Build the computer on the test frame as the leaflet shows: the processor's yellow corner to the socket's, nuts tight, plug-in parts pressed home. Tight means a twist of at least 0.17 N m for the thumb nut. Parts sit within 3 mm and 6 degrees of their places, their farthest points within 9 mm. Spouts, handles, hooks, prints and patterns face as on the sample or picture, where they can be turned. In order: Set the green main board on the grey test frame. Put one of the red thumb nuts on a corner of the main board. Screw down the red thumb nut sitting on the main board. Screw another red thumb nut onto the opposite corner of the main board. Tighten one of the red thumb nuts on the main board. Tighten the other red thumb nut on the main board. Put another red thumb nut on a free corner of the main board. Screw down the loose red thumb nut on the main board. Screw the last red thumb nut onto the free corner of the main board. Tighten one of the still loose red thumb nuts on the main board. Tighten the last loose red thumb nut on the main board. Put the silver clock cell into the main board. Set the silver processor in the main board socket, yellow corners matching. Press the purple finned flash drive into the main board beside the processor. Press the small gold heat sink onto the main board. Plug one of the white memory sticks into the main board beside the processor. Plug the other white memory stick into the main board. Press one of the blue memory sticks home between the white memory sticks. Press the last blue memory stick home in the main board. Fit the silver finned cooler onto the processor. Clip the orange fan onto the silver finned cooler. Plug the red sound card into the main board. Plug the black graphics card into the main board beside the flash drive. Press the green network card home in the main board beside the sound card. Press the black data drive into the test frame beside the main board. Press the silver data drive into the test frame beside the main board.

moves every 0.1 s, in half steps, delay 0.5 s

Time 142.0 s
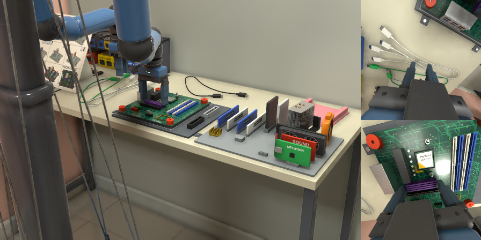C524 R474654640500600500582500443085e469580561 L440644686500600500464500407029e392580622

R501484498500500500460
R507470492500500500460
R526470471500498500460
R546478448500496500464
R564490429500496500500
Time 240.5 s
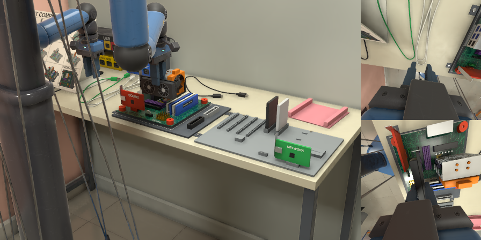C524 R473634630501600500557499582022e468582550 L416638663500600500582500442026e373581595

R500502500
hold
hold
hold
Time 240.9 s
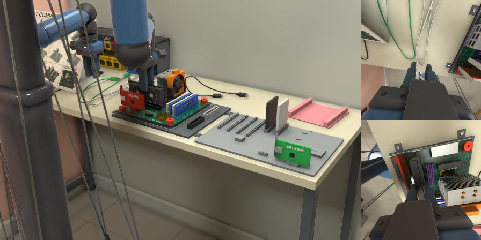C524 R468641633500600500557500582022e468582553 L416638662500600500582500442026e373581595

hold
R502498501501500503500
R503500502503500506500
R503504502503500506500
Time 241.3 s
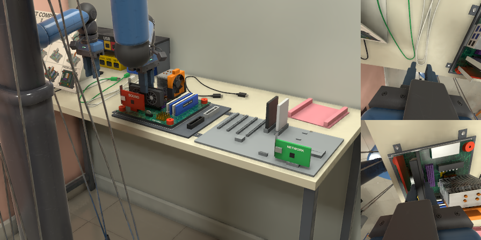C524 R468642633500600500557499582022e468582553 L416638662500600500582500442026e373581595

R503506499502500504500
R501506498
R501506498502500501500
R504504498
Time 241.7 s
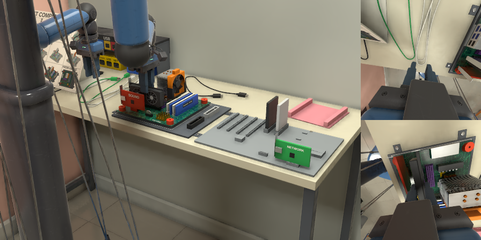C524 R469642633498600501557500582022e468582553 L416638662500600500582500442026e373581595

R507504495500500500500
R506506497498500496500
R504510498495500493500
R501516498495500493500
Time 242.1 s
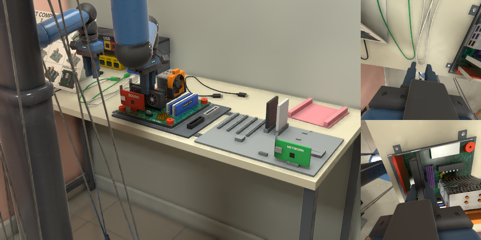C524 R469644633496600503557500582022e468582552 L416637662500600500582500442026e373581595

R500524500495500493500
R498534499
R499542497496500495500
R499538497
